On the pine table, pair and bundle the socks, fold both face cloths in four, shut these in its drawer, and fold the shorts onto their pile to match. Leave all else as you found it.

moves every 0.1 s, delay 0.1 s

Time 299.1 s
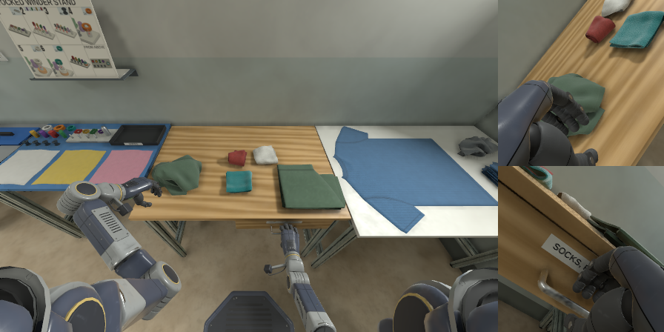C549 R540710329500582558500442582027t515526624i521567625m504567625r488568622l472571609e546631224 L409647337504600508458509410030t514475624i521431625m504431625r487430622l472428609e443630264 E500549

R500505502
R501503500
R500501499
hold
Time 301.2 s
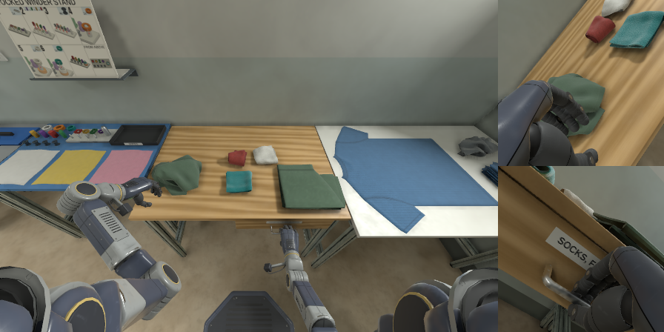C549 R540713330500582558500442582000t515539624i521553625m504553625r488557621l472554610e547631226 L409647337504600508458509410030t514475624i521431625m504431625r487430622l472428609e443630264 E500549

Rt504530485r501496498l501496499
Rt503529485r501496499
Ri492485493
Rt502530484r500497499
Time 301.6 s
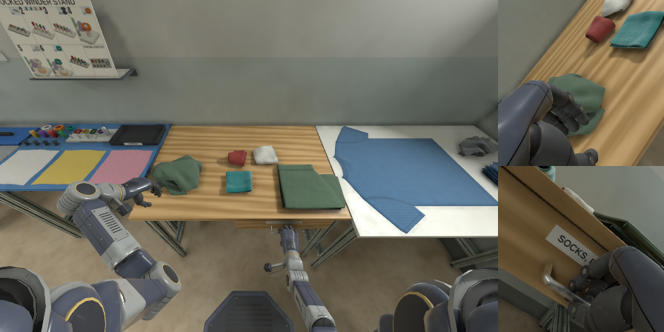C549 R540713330501582557500443582000t517540623i528551624m504551624r488556621l473554609e547631226 L408647337504600508458509410030t514475624i521431625m504431625r487430622l472428609e443630264 E500549

hold
R500497498t504529485m501494497r500496498l502495498
hold
hold
R501497495
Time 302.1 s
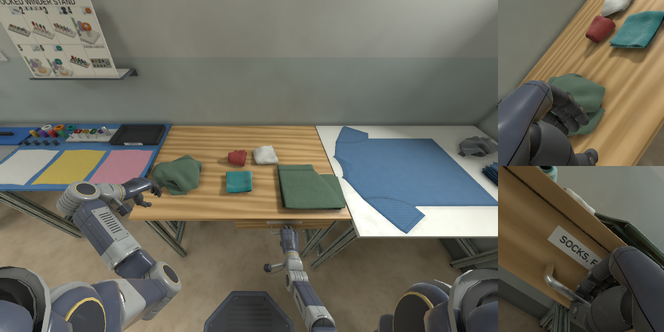C549 R540713330501582557499443582000t515541623i519552625m505552624r487556621l472554609e547631226 L409647337504600508458509410030t514475624i521431625m504431625r487430622l472428609e443630264 E500549

R501497491
R500497486
R500497481
R501497478
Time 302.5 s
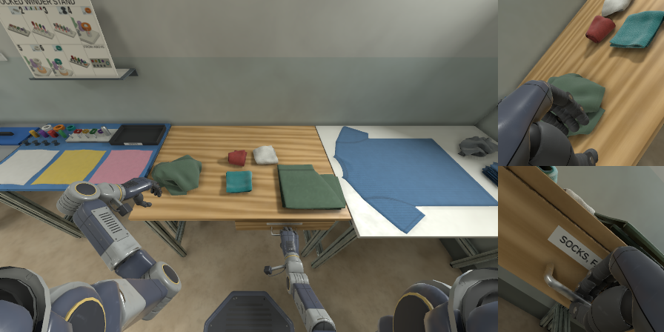C549 R540713327501582557499443582000t515541623i518552625m505552624r487556621l472554609e546631223 L409647337504600508458509410030t514475624i521431625m504431625r487430622l472428609e443630263 E500549

R501498478
R500498479
R500498479
R500498478m500495497
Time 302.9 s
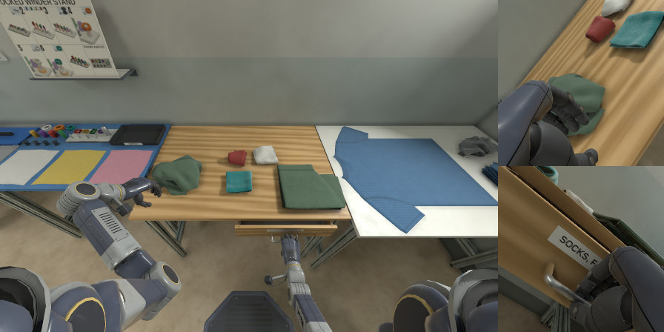C549 R540713319501582558499442582000t515541623i518552625m505552624r487556621l471554609e545629218 L409647337504600508458509410030t514475624i521431625m504431625r487430622l472428609e443630264 E500549

R500498478
R500498478
R500498478
R500498477
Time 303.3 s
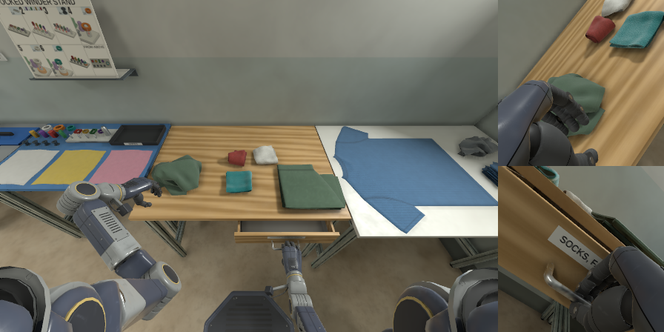C549 R540713311501582558499442582000t515541623i518552625m504552624r487556621l471554609e544627213 L409647337504600508458509410030t514475624i521431625m504431625r487430622l472428609e443630264 E500549

R500498477
R500498478
R500498478
R500498478
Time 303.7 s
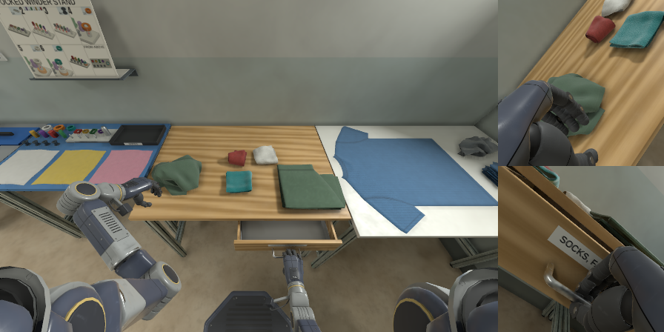C549 R540713303501582558499442582000t515541623i518552625m504552624r487556621l471554609e543624208 L409647337504600508458509410030t514475624i521431625m504431625r487430622l472428609e443630264 E500549

R500499477m500496498
R500499478
R500499479
R500499483
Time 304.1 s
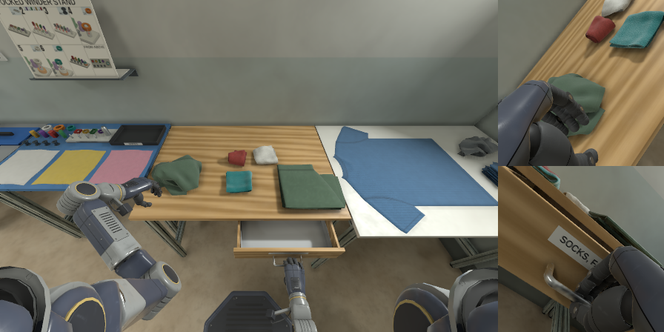C549 R540713294501582558499442582000t515541623i518552625m504552624r487556621l471554609e543622203 L409647337504600508458509410030t514475624i521431625m504431625r487430622l472428609e443630264 E500549

R500499487
hold
hold
Rt504528486
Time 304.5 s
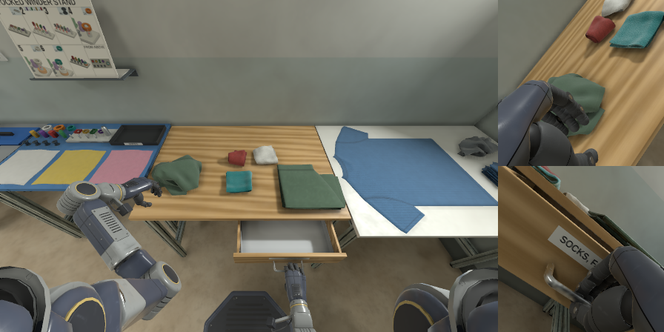C549 R540713291501582558499442582000t515541623i518552625m504552624r487556621l471554609e543621202 L409647337504600508458509410030t514475624i521431625m504431625r487430622l472428609e443630264 E500549

hold
R500499496
R500499495
R500499493
R500499489
R500499487
R500499485
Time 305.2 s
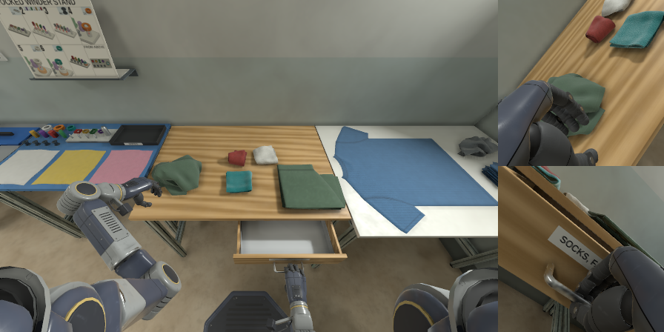C549 R540713288501582558499442582000t514541623i518552625m504552624r487556621l471554609e543620201 L409647337504600508458509410030t514475624i521431625m504431625r487430622l472428609e443630264 E500549

R500499485
R500499485
R500499485
R500499485
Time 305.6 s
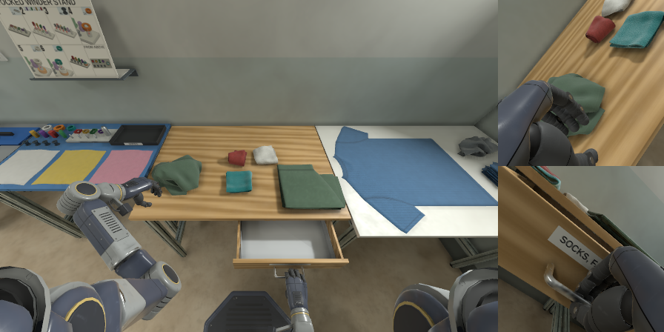C549 R540713284501582558499442582000t514541623i518552625m504552624r487556621l471554609e543619199 L409647337504600508458509410030t514475624i521431625m504431625r487430622l472428609e443630264 E500549

R500499485
R500499485
R500499486
R500499486
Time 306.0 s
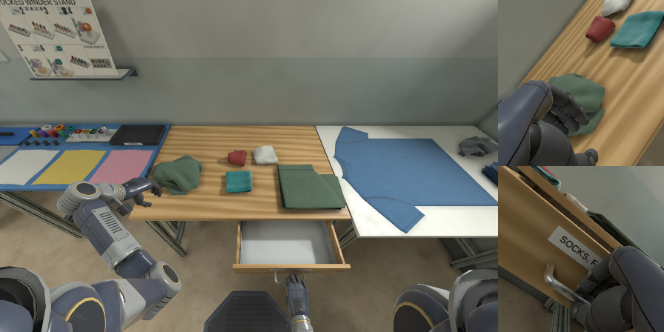C549 R540713279501582558499442582000t514541623i518552625m504552624r487556621l471554609e543618197 L409647337504600508458509410030t514475624i521431625m504431625r487430622l472428609e443630264 E500549

R500499486
R500499488
R500499491
hold
